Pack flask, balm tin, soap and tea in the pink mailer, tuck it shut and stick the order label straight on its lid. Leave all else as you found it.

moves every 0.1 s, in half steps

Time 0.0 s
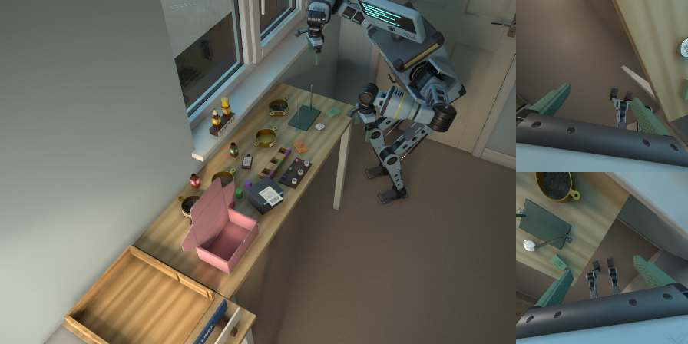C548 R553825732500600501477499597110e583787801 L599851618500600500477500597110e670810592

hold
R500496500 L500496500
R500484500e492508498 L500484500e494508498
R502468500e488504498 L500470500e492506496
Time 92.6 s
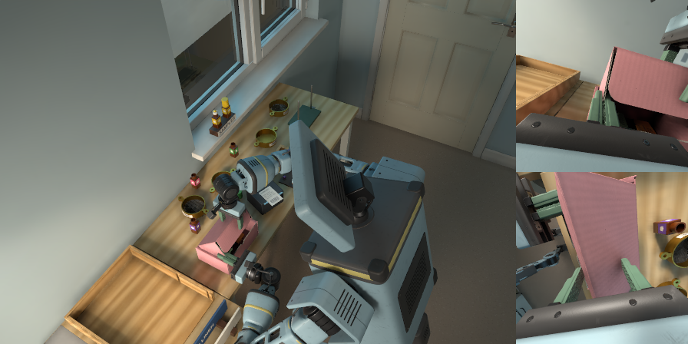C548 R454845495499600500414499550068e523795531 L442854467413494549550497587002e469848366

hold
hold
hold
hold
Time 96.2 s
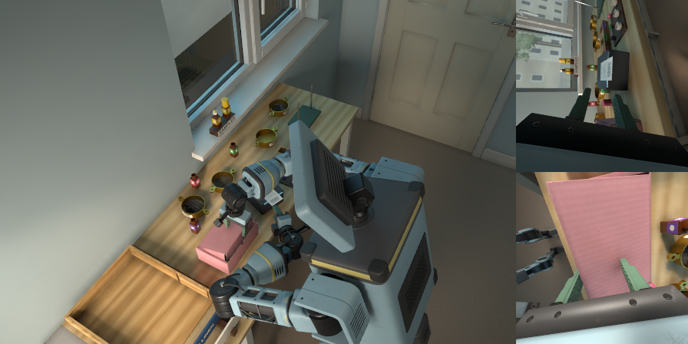C548 R458853493493600504414492550064e525799534 L496850511472532591497594466040e456821408

L516494558464520530500
L512492550468518526500
L506496530480512516500
hold
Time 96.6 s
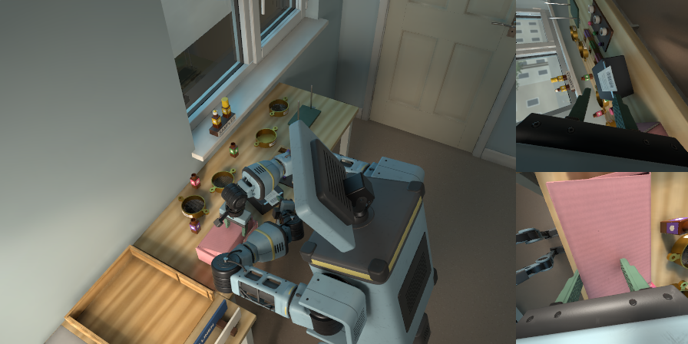C548 R458853493493600504414492550064e525799534 L498848520476544586478584451040e457806421

hold
hold
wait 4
L498502502
hold
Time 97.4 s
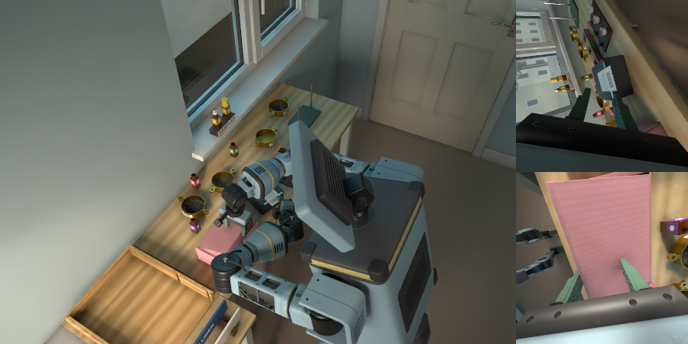C548 R458853493493600504414492550064e525799534 L498848520476544586478584451040e457806421

hold
hold
R510508494496500492524 L500510506512496492500
R518508490494500488500 L500520514524490482500
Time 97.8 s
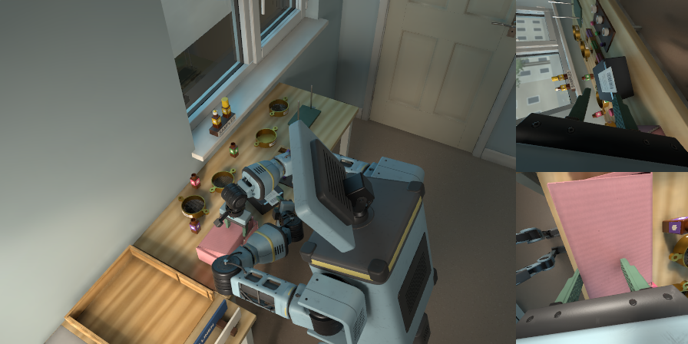C548 R459853492496600503414495551072e525799534 L498850521476540588483588455040e457809421

R518510488490498482500 L498528516530488476500
R512508492486498478500 L500526518534486474500e524584482
R506512496484500476500 L498528518534486474500e532582484
R506516496486500476500 L500528522532488476500e538576488
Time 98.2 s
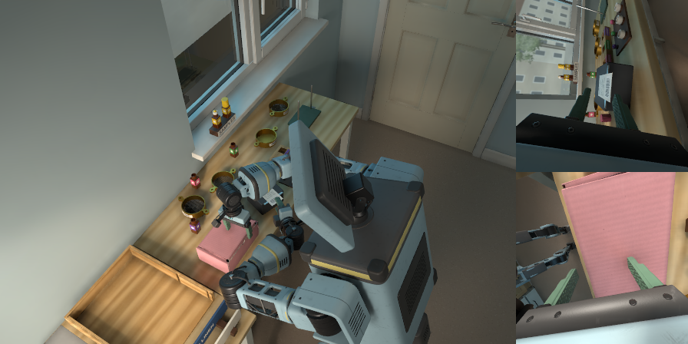C548 R461855491510599493414512550088e524801531 L498856525473523593504597477040e462827417

R504516498492500484500 L496522524524490484500e532554498
R502518498 L494516528514494492500
R502516498 L492508530506498496500
R502516498 L492504528
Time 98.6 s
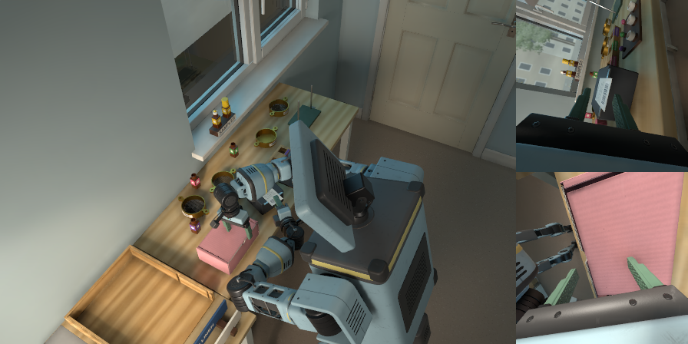C548 R461856491513599492415515550088e522802529 L497859531470516594511599487040e468834418

L492504516
R502512498 L496502506
R502500498
R500484500
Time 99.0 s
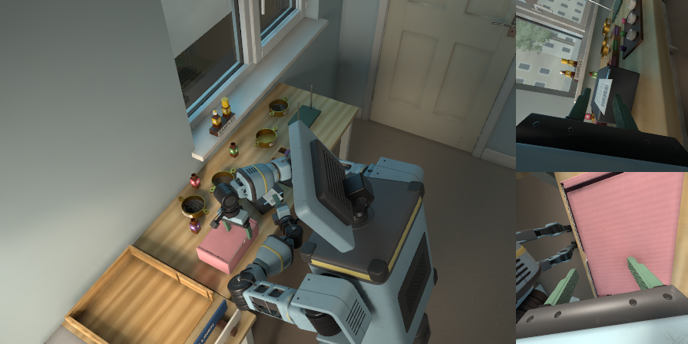C548 R461856491513599492415515550089e522802529 L496859532471516594511598486040e469834419

R490458506
R478438514
R472442516
R472460516
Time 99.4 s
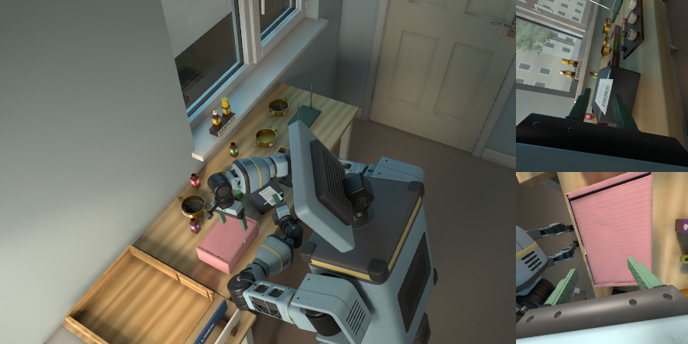C548 R456845494515599491415517550088e520797526 L496859532471516594511599486040e468834419

R482480510 L500502500
hold
hold
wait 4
R500502500
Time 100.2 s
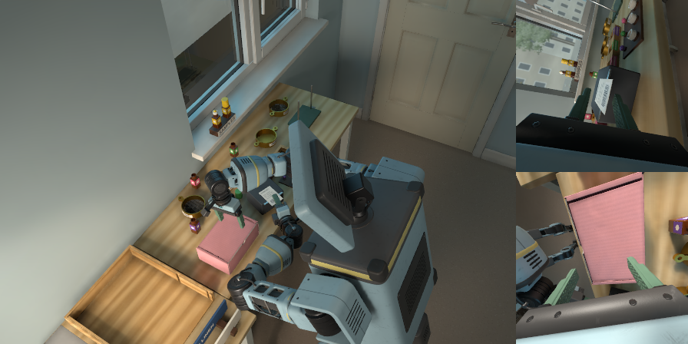C548 R455843495515598491415517550088e519795525 L496859532471516594511598486040e468834419

hold
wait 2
R500500500500500500460 L500500500500500500460
R500500500500500500460
R500500500500500500460
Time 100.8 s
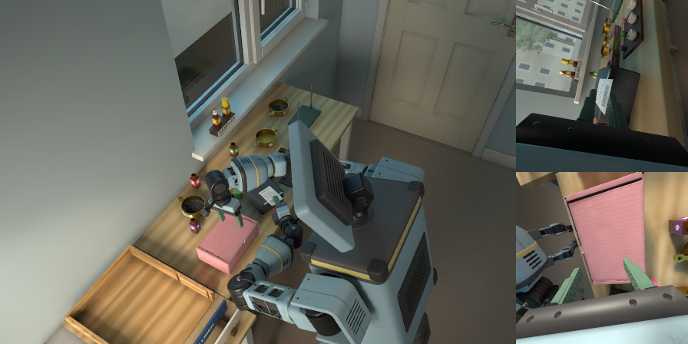C548 R455843495515599491415517550067e519795525 L496859532471516594511598486013e469834419

R500500500500500500470
hold
hold
R492502502502500502500 L500492498
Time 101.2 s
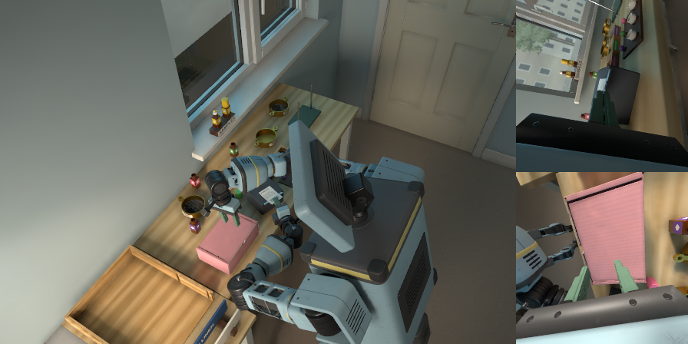C548 R454843495515599492415517550045e519795525 L496859532471516594510598486000e468834419

R478506502504500508500 L502474494
R468508502506502512500 L502454490
R464508502508502514500 L504438486e480468500
R464506504508502514500 L490444472500496500500e474468488
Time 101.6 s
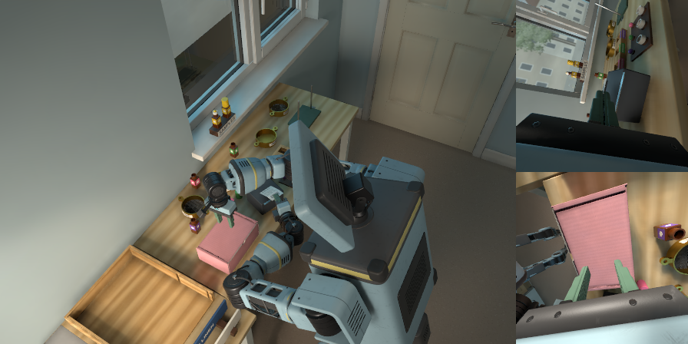C548 R448845495506600496414507551045e518795522 L497848530470516594511599487000e465830419

R464506502508502514500 L462462450500490500500e468480464
R472506502506502510500 L440484434498486498500e466492442
R486502500504500506500 L430496428500482498500e468498434
L428506426500482498500e472500432
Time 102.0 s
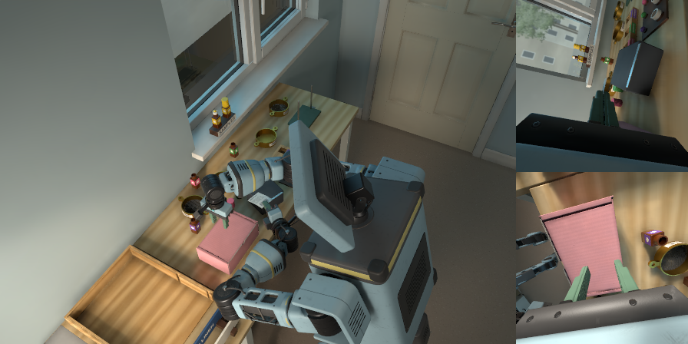C548 R443846495500600500414500552045e517794519 L484845516460517590513598487000e459827408

L428510426498482498500e474500428
L426506426498480500500e478498428
L426506426500480500500e482494428
L428510426500482500500e484494428
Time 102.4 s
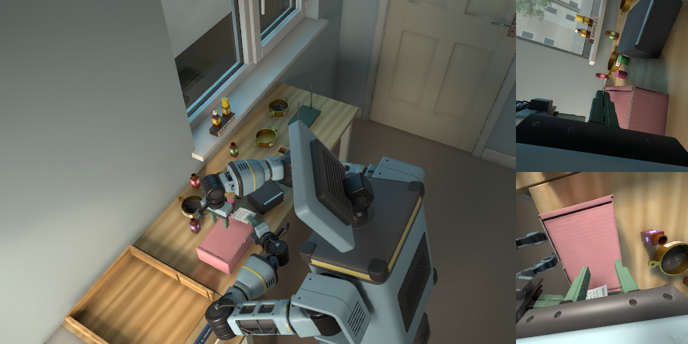C548 R443845496500600500414500552045e517794519 L468847499448518584516598488000e454826393

L430508428498482498500e488492428
L438508436498484498500e492492436
L450502450500486500500e494490450
L468504468500492500500
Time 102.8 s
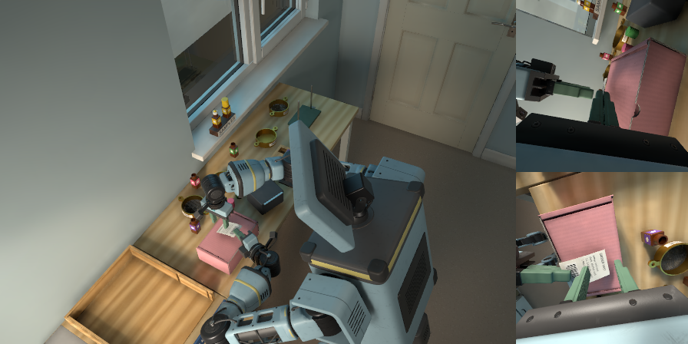C548 R443846496500600500414500552045e517794519 L456848487440519578518598489000e452825379

L484502486500496500500
hold
hold
hold
hold
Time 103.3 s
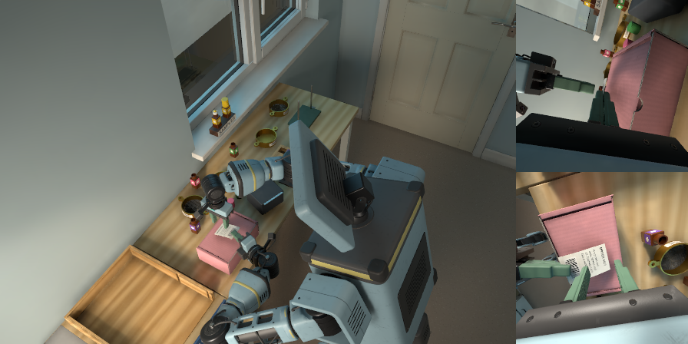C548 R443846496500600500414500552045e517794519 L455848486439519577518598489000e451824377

R500510500500500500460 L502510502496500494500
R502522500500502500460 L504520502494500490500
R502534500500502500462 L502526502
R500542500e500514498 L500528502
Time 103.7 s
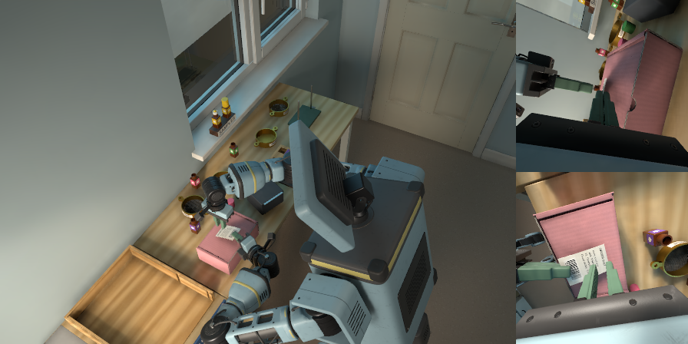C548 R443850496500600500415500552009e517796519 L456852486440524576522597487000e452825378

R500542498 L500522502
R500538498 L502512500
R500534500
R500526500 L500502500
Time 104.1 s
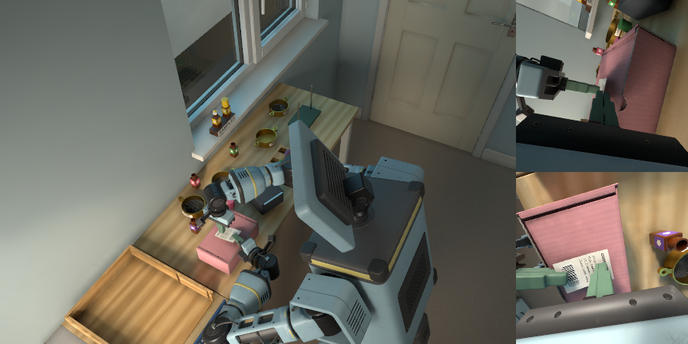C548 R443858495500600500415500552000e517800519 L456855486440524576522597487000e453827378

R500516500
hold
hold
R500516500
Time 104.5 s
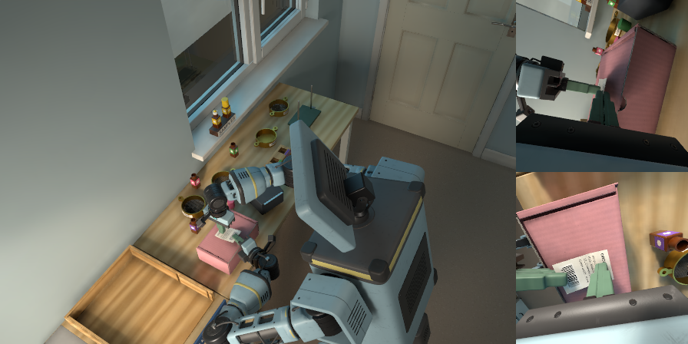C548 R443858495499600500415499552000e517800518 L456855486440524576522597487000e453827378

hold
hold
R500512500 L500494500500502500514
R500508500 L500492500
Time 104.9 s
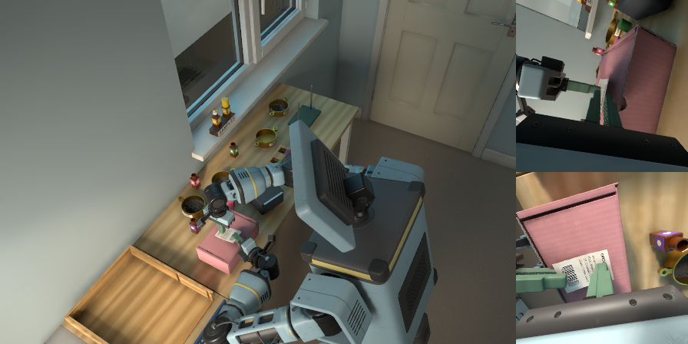C548 R443858495500600500415499552000e517800518 L456854486440524577522597486013e453827378

L500492500
R500506500 L502496498
L510496486
L518496470
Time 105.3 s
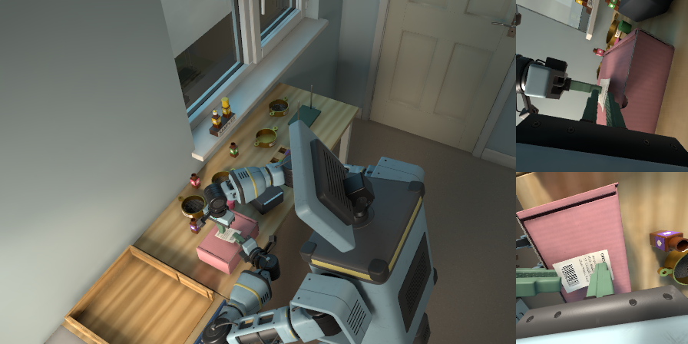C548 R443858495500600500415500552000e517800519 L457853484441524577522597487014e452826377

L520492454500504500500e498490462
L516484444500508500500
R500496500 L504474434500514500500
R504488498 L494470428500518500500
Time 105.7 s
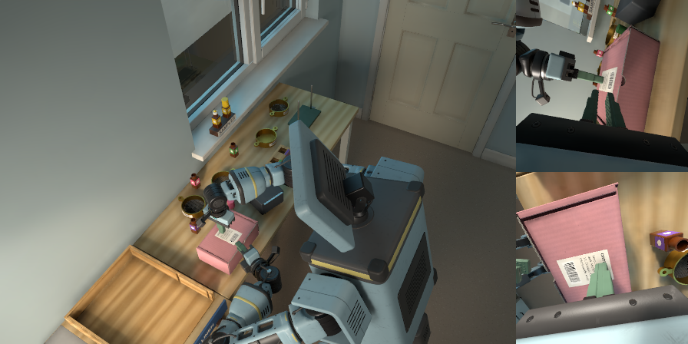C548 R444857495500600500415500552000e517800519 L460849472447524581521597485014e452822364

R524486486 L484470428500518500500
R542494474 L480476438500518500500
R534510482 L484482456500520500500
R514522494 L488488472500518500500
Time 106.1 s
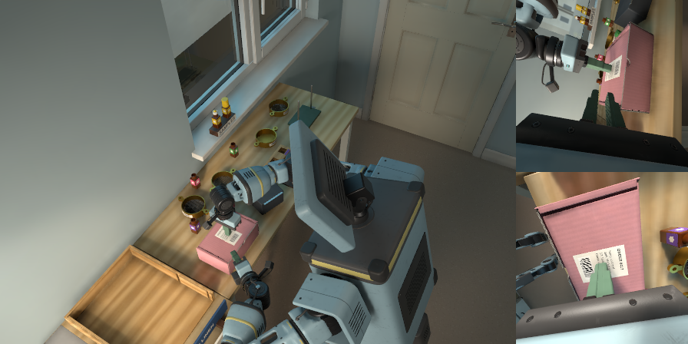C548 R450857492499600500415499552000e520801524 L457845461457524587519597482014e456811343

R502518498 L492494486500512500500
hold
R500496500
R504484498 L500502500
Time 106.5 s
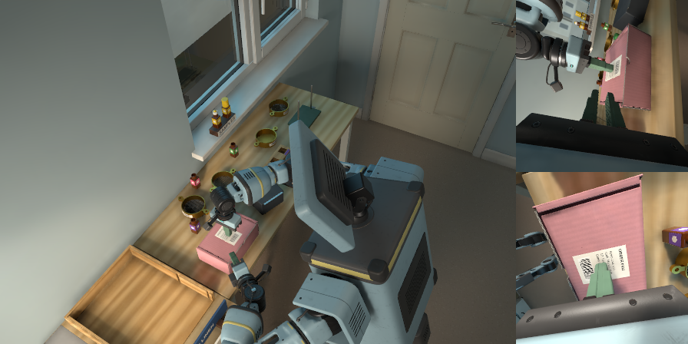C548 R450858492500600500415500552000e520801524 L456844459462524589518597481014e457809338

R524484484e506488516
R542494474
R534512480 L500500500
R514524492
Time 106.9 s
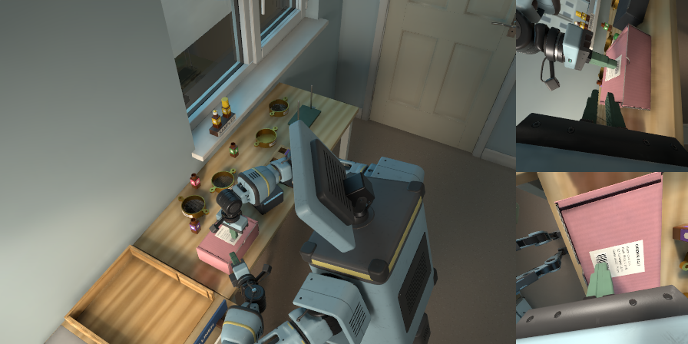C548 R456858488499600500415500552000e522801528 L456844459462524589518597481014e458809338

R500520498
R498504500
R498482500
R498462500
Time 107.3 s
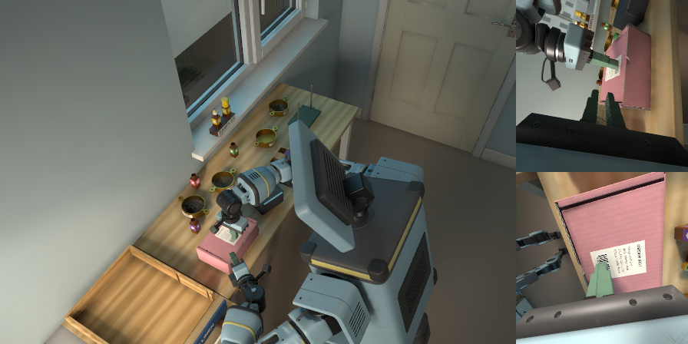C548 R456856488500600500415500552000e522801528 L456844459462524589518597481014e458809338

R498466500
R502486500
hold
hold
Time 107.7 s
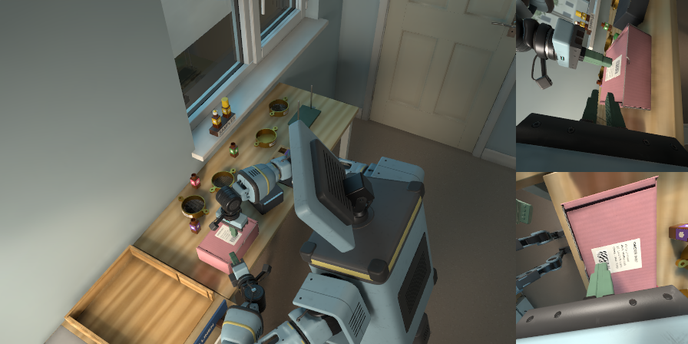C548 R456853488500600500415500552000e522799529 L456844459462524589518597481014e458809338

R506486508500500500540 L490486484500500500540
R516468516500500500540 L480472468500500500540
R528448522500500500540 L476464460500500500540
R536440528500500498540 L478468462500500500528
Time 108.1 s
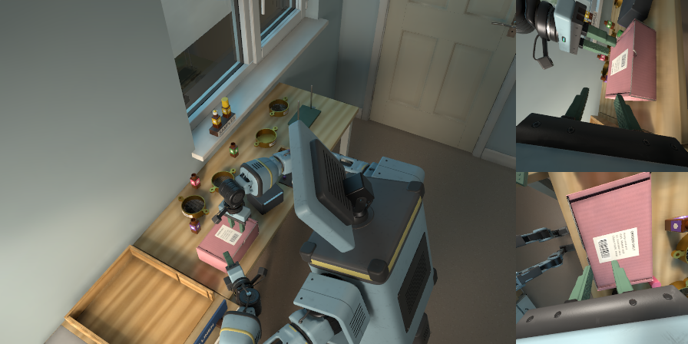C548 R461845491500600500415500552042e524796533 L452838452461524589518597481054e461804331

R536434532e526462540 L486480476
R534436532
R528446526
R522460518 L500500502
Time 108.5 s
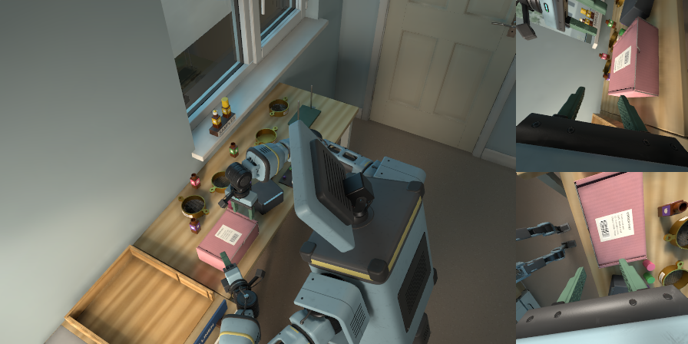C548 R467832497500600500415500552060e529789540 L451836450461524589518597481060e463802328

R512480510
R504492504
L500500500
hold
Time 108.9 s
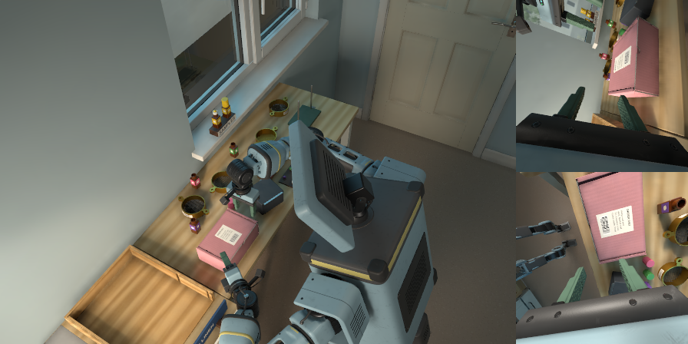C548 R468830498500600500415500552060e530788542 L451836450461524589518597481060e463802328

hold
hold
hold
hold
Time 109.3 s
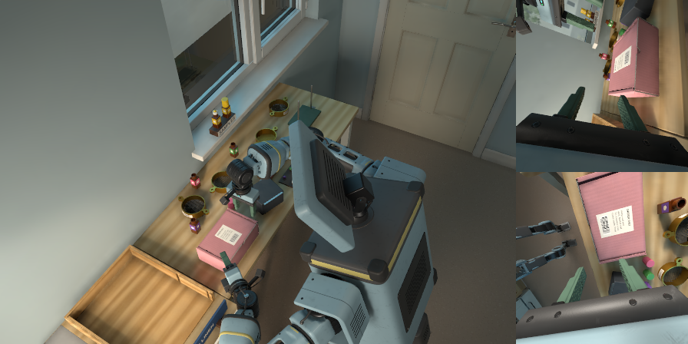C548 R468830498500600500415501552060e530788542 L451836450461524589518597481060e463802328

hold
hold
hold
hold
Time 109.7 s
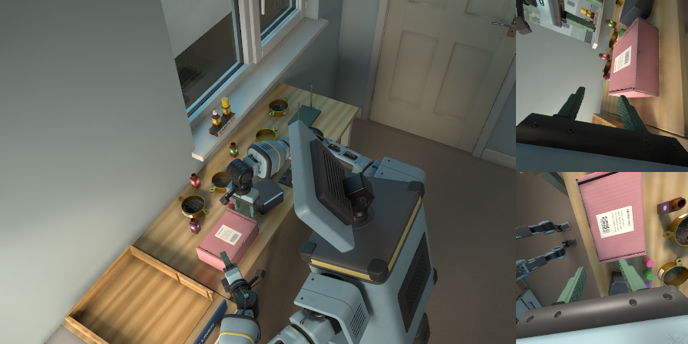C548 R468830498500600500415501552060e530788542 L451836450461524589518597481060e463802328

done
